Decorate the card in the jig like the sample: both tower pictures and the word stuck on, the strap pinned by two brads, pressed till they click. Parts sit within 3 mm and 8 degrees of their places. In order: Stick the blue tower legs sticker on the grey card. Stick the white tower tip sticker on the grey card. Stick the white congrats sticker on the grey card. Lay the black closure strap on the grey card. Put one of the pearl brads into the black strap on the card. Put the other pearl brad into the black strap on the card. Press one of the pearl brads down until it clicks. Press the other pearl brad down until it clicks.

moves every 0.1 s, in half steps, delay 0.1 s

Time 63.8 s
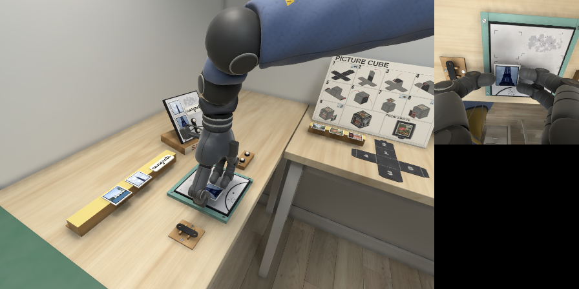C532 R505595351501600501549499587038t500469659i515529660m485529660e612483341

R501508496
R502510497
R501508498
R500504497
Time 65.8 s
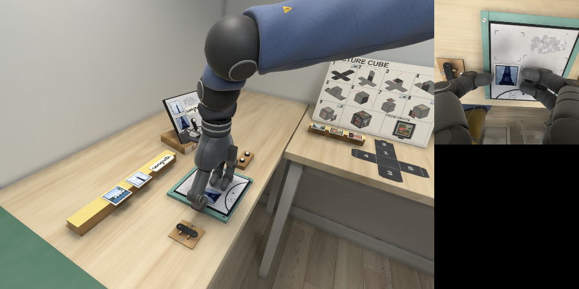C532 R504597350501600501548498588048t500464659i515534660m485535661e612484341

R488490476
R487498473
R489508477
R491512481
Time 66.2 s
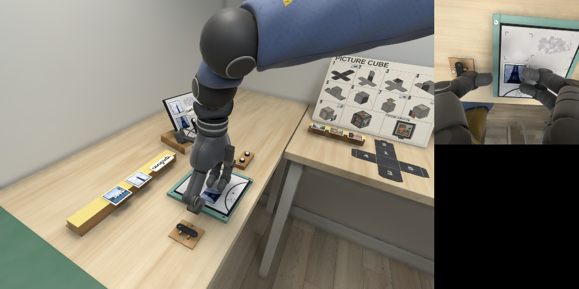C532 R502595346501600501548498588047t500464659i515534660m485534660e609482340

R497514488
R499510494
hold
Ri500500501m500500501
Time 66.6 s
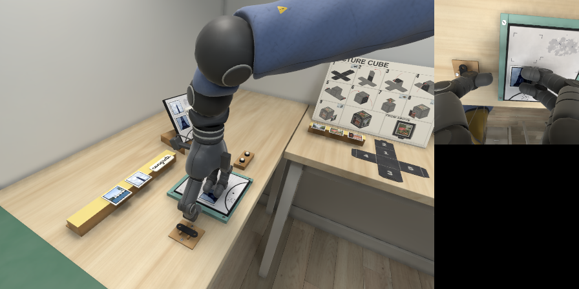C532 R500597344501600502548498588047t500464659i515534659m485534659e608483340

R502504497
hold
Ri500500502m500500502
R501496496
R500486497
R490470500502500504500
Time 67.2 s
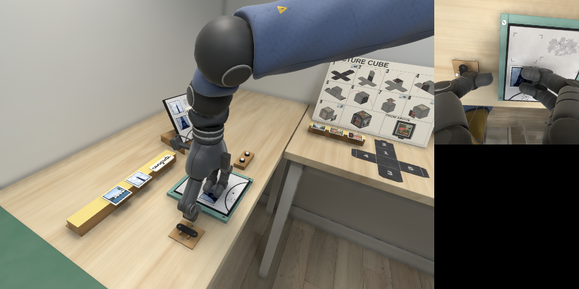C532 R500597344501600502548498588047t500464659i515535660m485535660e607482340

R478454504506500509500
R455444507513500517500i500500499m500500499
R435446512516500522500
R419456516518500526500
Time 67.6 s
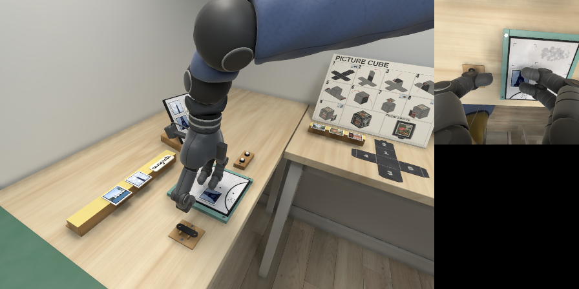C532 R495590345495600506548497587047t500464659i515534661m485534661e608480338

R417470516520500527500
R418482515521500525500e477510508
R425488512518500523500e476512510
R437496512513500519500
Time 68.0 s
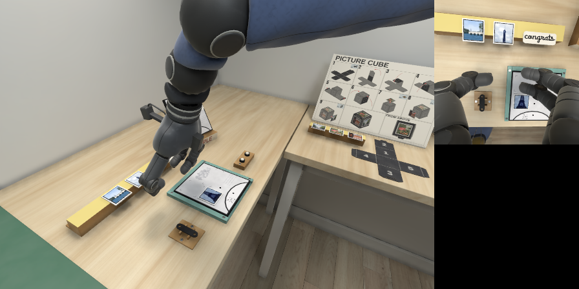C532 R477583349479596520549493587047t500464659i515534660m485534660e604478336

R453500510511500515500
R468502507507500510500
R482502502505500506500
R493500500
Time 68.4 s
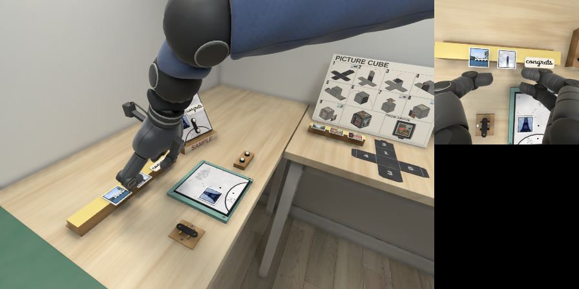C532 R466583352470591527550491586047t500464659i515534660m485534660e599479336

hold
hold
R496502502495500496500
R491506506491500489500
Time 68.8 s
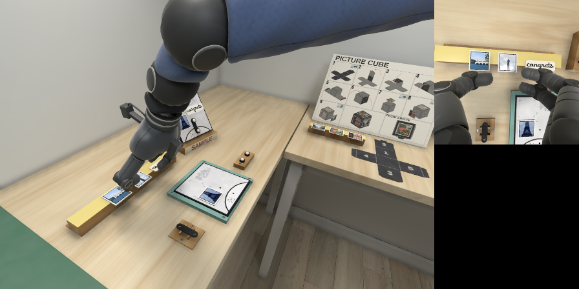C532 R465584352468591528550491586047t500464659i515534660m485534660e599479337

R487510511485500479500
R485508511480500476500e427516499
R485508514477500474500e417530506
R485510514478500472500e407524495
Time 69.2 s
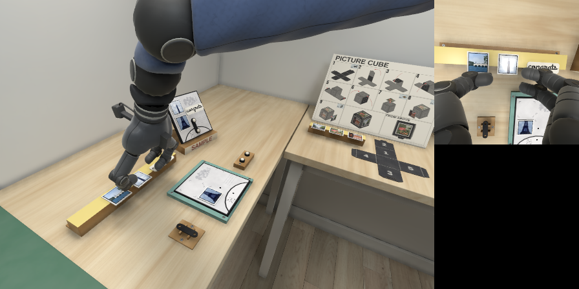C532 R462586354480596518549494587047t500464659i515534660m485534660e589480335

R483514513480500473500e400512477
R483516510482500477500e402512471
R489522509489500485500
R494524505
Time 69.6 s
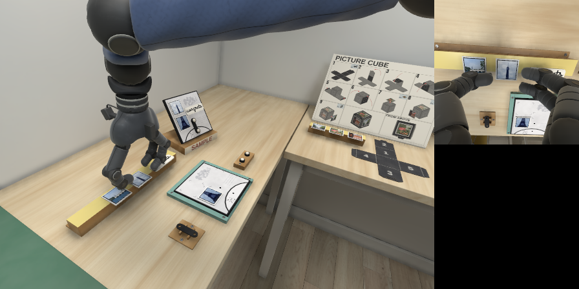C532 R459590357498600503548499588047t500464659i515534660m485534660e570483332

R497518500
R501510498
hold
hold
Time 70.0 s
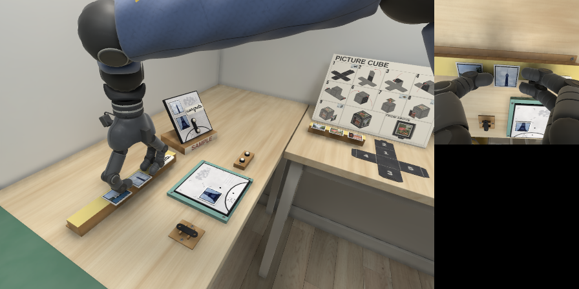C532 R458594357501600501548499588047t500465658i515534660m485534660e566484332

R500500497
R501498496t500503500i500496500m500496500
Ri500495500m500495500
Rt500506500m500495500
Ri500495500m500495500
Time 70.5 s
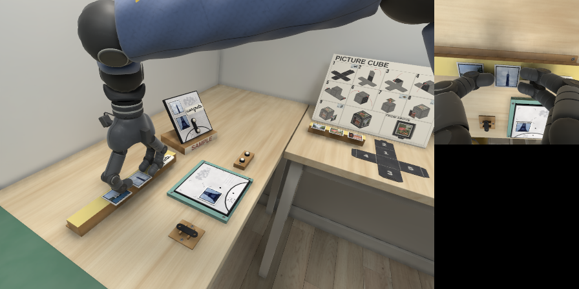C532 R458594357501600501548499588041t500467658i515531660m485531660e566485332

Rt500504501i500500501m500500501
Rt500501500i500499500m500499500
R501498498t500502499i500498499m500497499
hold
Rt500503498i500497499
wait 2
R501496498
R501492498
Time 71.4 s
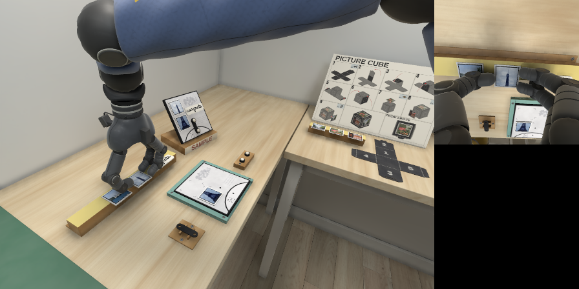C532 R458594357501600501548499588038t500469659i515530660m485530660e566484332

R501488498
R505482496500500503500
R518472496504500505500t500505498i500496499m500496499
R532466496510500510500
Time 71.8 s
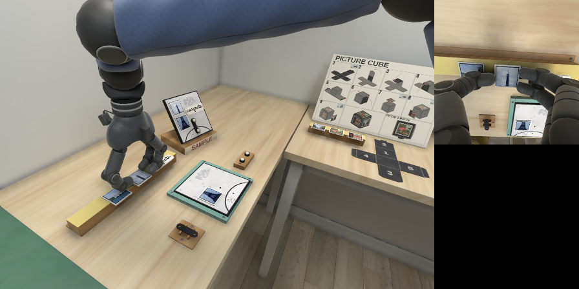C532 R458593357500600501548499588038t500469658i515530660m485530660e567484332

R540470496517500517500
R541480495520500524500
R539488494523500526500e604520548
R540492492523500526500e599524544
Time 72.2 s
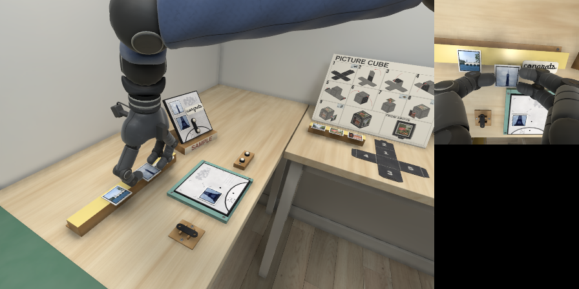C532 R465587357489599512548495587038t500469658i515530660m485530660e584482336

R552496493519500521500
R565498495512500514500
R563500498497500498500
R552504500483500483500
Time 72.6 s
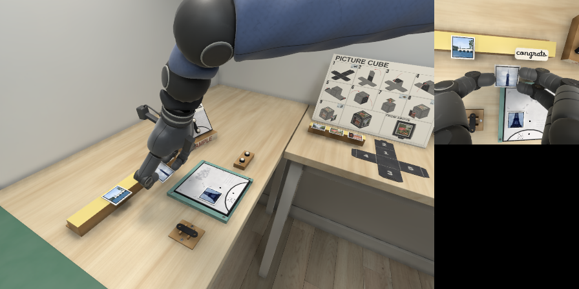C532 R475587357474593525549490586038t500469658i515530660m485530660e605486343

R539506501477500474500
R533506502478500472500
R530506499479500475500
R530510499481502479500
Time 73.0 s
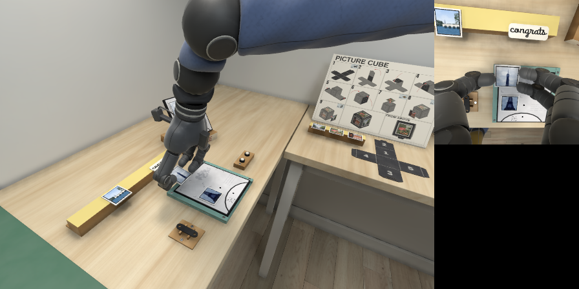C532 R485588357488598512548495587038t500469658i515530660m485530660e605485342

R530516499487500483500
R527520500491500489500
R520518500
R513512499
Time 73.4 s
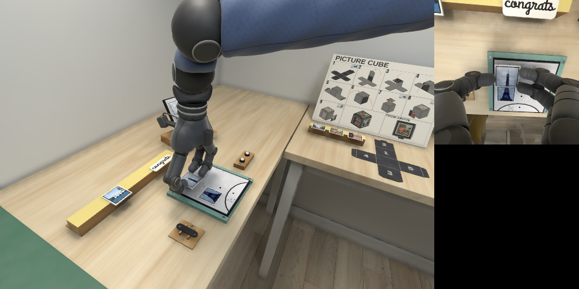C532 R491592357499600502548499587038t500469658i515530660m485530660e601485342

R505504496501500498500
hold
hold
hold
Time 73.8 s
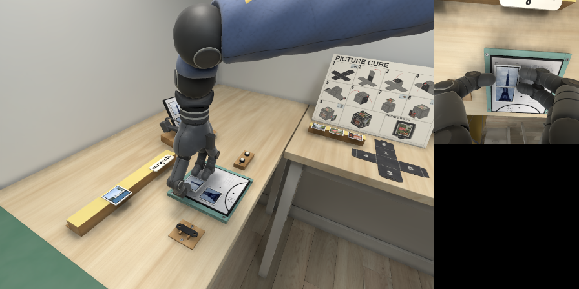C532 R492594357501600501549499587038t500469658i515530660m485530660e600486342

R501500498
R500504497
R501506496
R501508496
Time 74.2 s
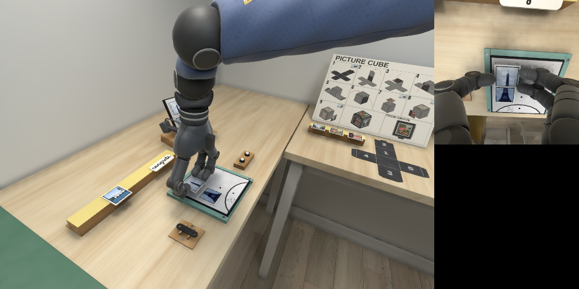C532 R492595357501600501549499587038t500469658i515530660m485530660e600486343

R502508497
R501508498
R501504498
R501502498t500504499i500497499
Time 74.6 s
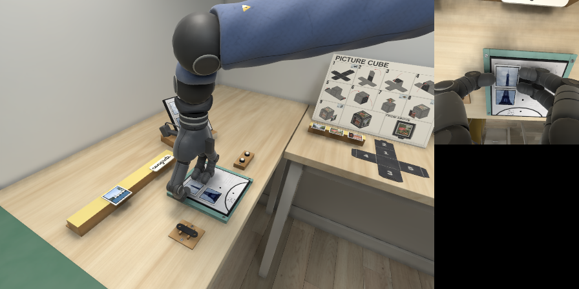C532 R492597356501600501549499587038t500469658i515530660m485530660e600487343

Rt500501500i500499500m500499500
Rt500499500i500501500m500501500
Rt500498500i500503500m500503500
Rt500496500i500504500m500504500
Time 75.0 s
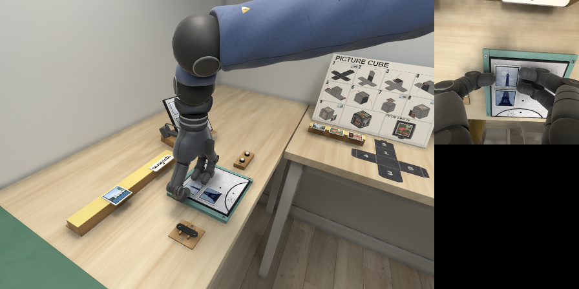C532 R492598356501600501549498587039t500469659i515530660m485530660e600487343

Ri500504500
Rt500497500m500503501
Rt500498500i500503501m500503501
Rm500503501
hold
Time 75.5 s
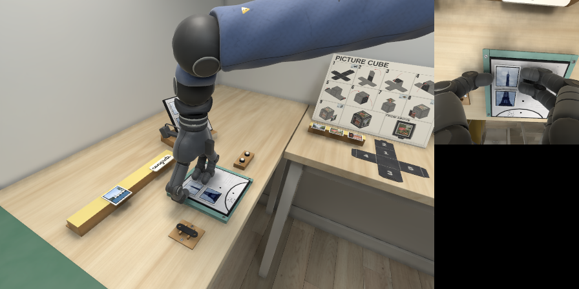C532 R492598356501600501549498587047t500464658i515534660m485533660e600487343

Rm500503501
Rm500503501
Ri500502501
R501496498
R501490498
R501484496e501508506
R497482490i500499500m500499500e498504503
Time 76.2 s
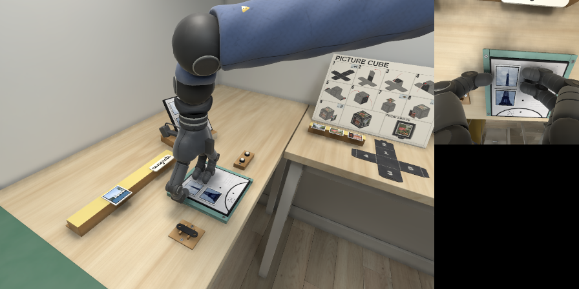C532 R492597356501600501549498587049t500464658i515535661m485536661e600487343

R494484484
R489490477
R489496475m500499499
R489506477
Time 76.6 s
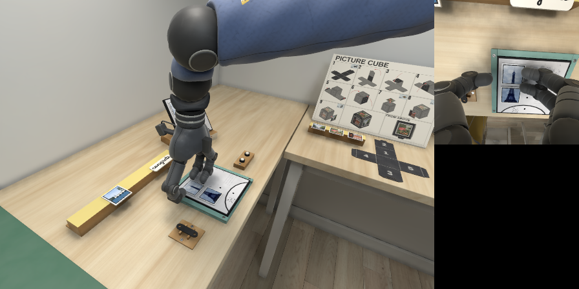C532 R490595353501600501549498587048t500464659i515535661m485535661e599486343

R491512481
R497514488
R499510494
R502506497
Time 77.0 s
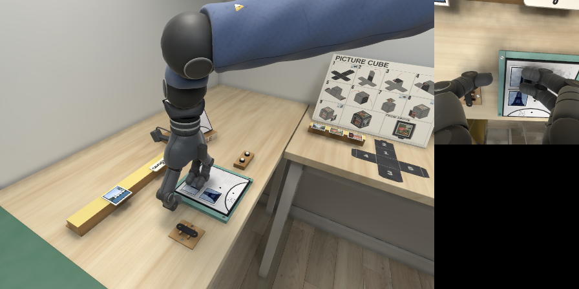C532 R489597350501600502549498587048t500464659i515534660m485534660e597486342

hold
hold
R502496497m500499501
R502488497t500504500i500496501m500496501
R500476500498508503500t500506501i500494501m500494501
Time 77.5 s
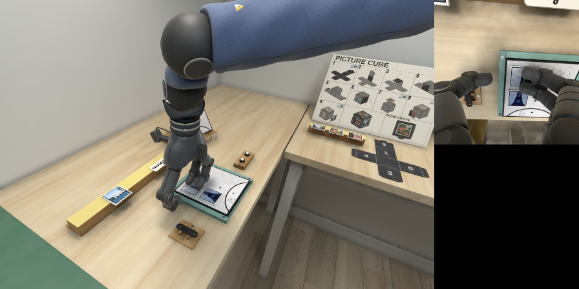C532 R488597350501600502549498587047t500464658i515534660m485534660e596486342

R496466505498518506500t500501500i500499500m500499500
R494464508499528509500t500504499i500496499m500496499
R490468510500534510500t500505500i500495500m500495500
R489472512501538513500t500505500i500495500m500495500
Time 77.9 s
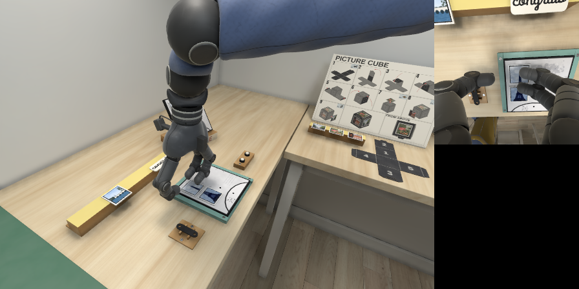C532 R487591352496600501561501579038t500469658i515530660m485530660e600486343

R489478512501538513500t500503500i500496500m500496500
R491480513499538512500t500499500i500499500m500499500
R489480512499538512500t500501499i500498499m500498499e517500500
R489482512501538513500t500499500i500499500m500499500e517496497
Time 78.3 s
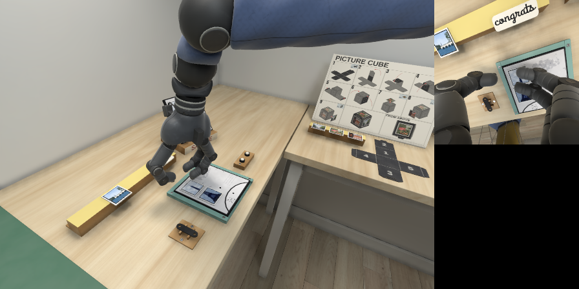C532 R485587355488599503580508559031t500472659i515526660m485525660e605490346

R489482512502538511500t500501499i500498499m500498499
R489486512501538513500t500501500i500500501m500500501
R488490513501538513500t500502500i500499500m500499500
R488488513501538513500i500500501m500500501
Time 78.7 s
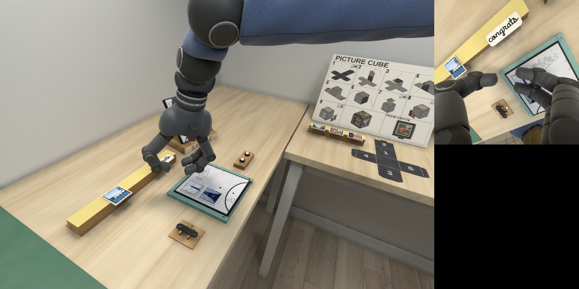C532 R482585358481598508592515535029t500473658i515524660m485524660e608489346

R488486513501538513500
R488488513501538513500
R488492513499538512500
R486492512499538512500
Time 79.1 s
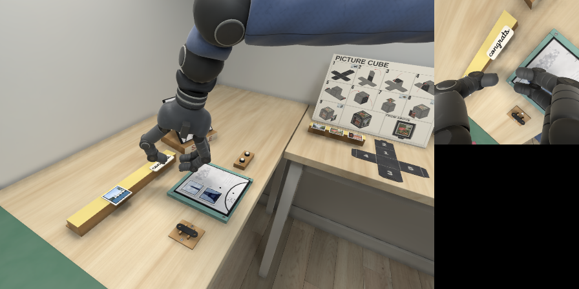C532 R479583362475596514597524509027t500474658i515524661m485524660e610492348

R485492514502538511500
R487492515502538511500
R487496515501538513500
R488498513501536513500
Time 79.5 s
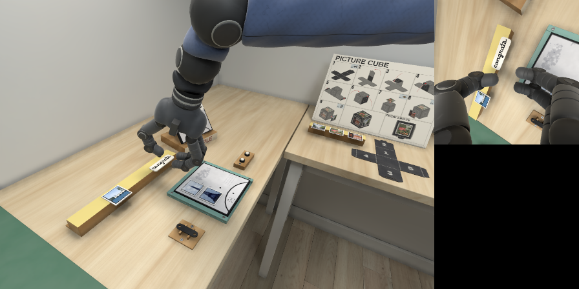C532 R476582365472594521593532482027t500474658i515524661m485524660e609493348

R488500513500532510500
R489500509501526508500e485512507
R490500507501520506500
R494500505501514506500
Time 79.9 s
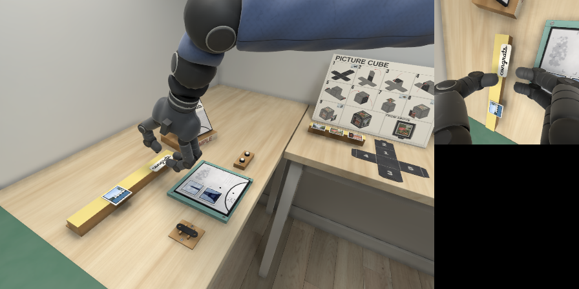C532 R473583368471592528585538463027t500474658i515524661m485524660e607494349

R498500503500508503500
hold
hold
hold
R499500504495502496500
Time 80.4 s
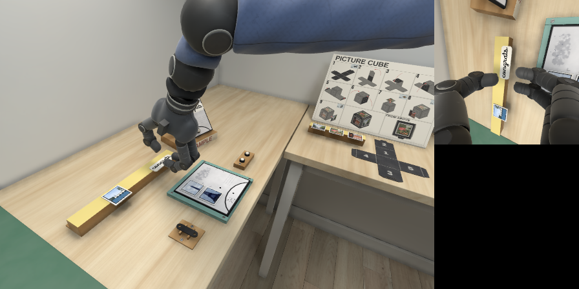C532 R472583369471591529582539458027t500474658i515524661m485524660e606495349

R497506508490502490500
R493510513484500481500
R494510515478498476500
R493508517474500474500
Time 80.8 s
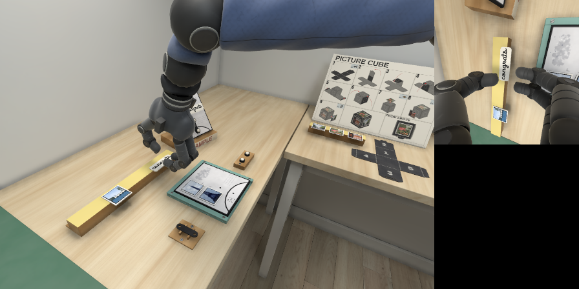C532 R471585371478595523584531455027t500474658i515524661m485524660e600493348

R493510517474500474500
R491514516476500475500e396486462
R491518516481500479500e400486458
R495520511489500487500e430498474
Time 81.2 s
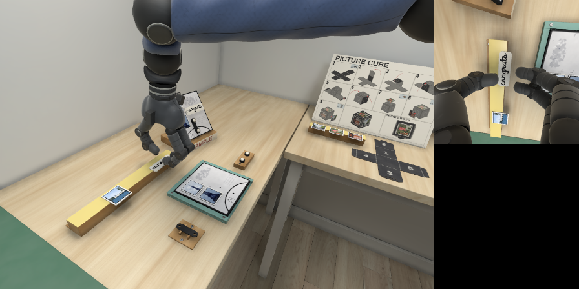C532 R470588374495600504588506452027t500474658i515524661m485524660e581490342

R498522506
R503518502
R503512500
R501504498500500500500
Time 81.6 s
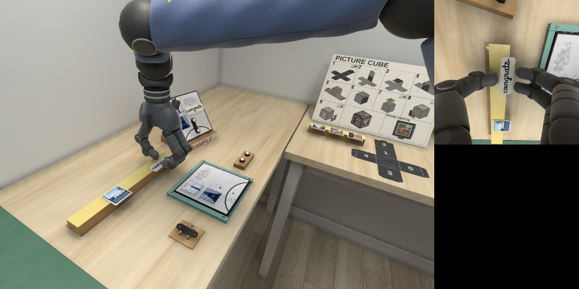C532 R469593376501600499588499452027t500474658i515524661m485524660e573489339

hold
Rt500499501
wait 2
R502498497
R505498496t500503502i500495500m500495500
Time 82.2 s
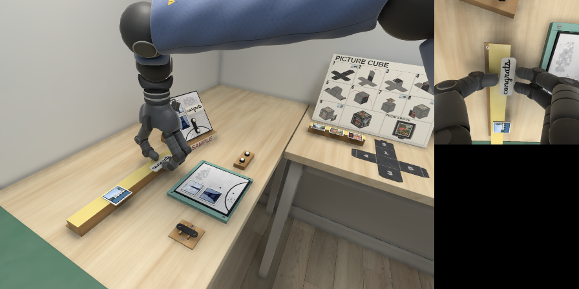C532 R468594376501600499588499452027t500475658i515524661m485524660e573490339

Rt500504501
Ri500494500m500495500
Rt500503500i500494500m500495500
Rt500498500i500499499m500495499
Rt500499500i500498499m500499499
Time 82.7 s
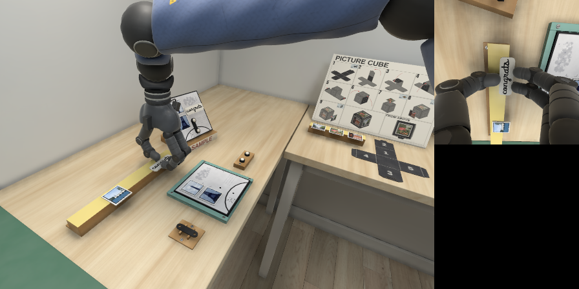C532 R469594376501600499588499452018t500478659i515519661m485519661e574490339

Rt500501498i500497498m500498498
Rt500503499
Rt500502499i500498499
hold
Rt500503499i500497499m500497499
hold
Rt500504498i500495498m500495498
hold
R501496498
R501494498
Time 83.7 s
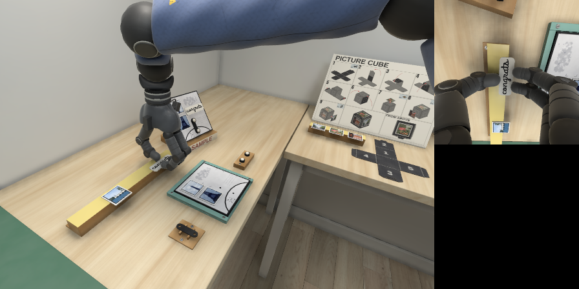C532 R469594376501600499588498452018t500478658i515519660m485519660e573490339

R501488498
R504480498502500501500
R517472493505500504500
R534468490510500510500
